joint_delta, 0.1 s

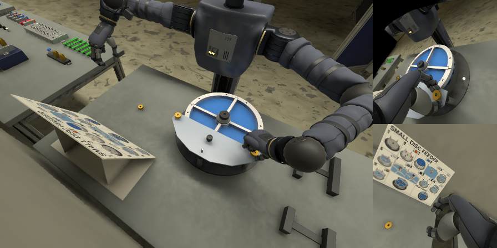R joints 116 83 -90 128 78 -88 55, 439 -351 241, 0 0 -100, 98 -20 0, 36, tips 15 21 124, 24 72 125, 6 72 125, -10 40 66, -22 39 60. L joints 91 57 -87 85 126 -103 -102, 466 299 133, -1 0 -100, 71 70 0, 25, tips 14 -27 124, 24 -66 125, 7 -68 125, -10 -41 57, -22 -40 52. Torso joints 605. Base. Camera 815 230 641, -52 -30 -80, -51 86 1

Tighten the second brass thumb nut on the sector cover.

R502499501499502498500501t500500500m499500500r500500500l500500500 L503577499564512636680512t500507500i500494500m500496500r500501504l500500503 T499 B500500500
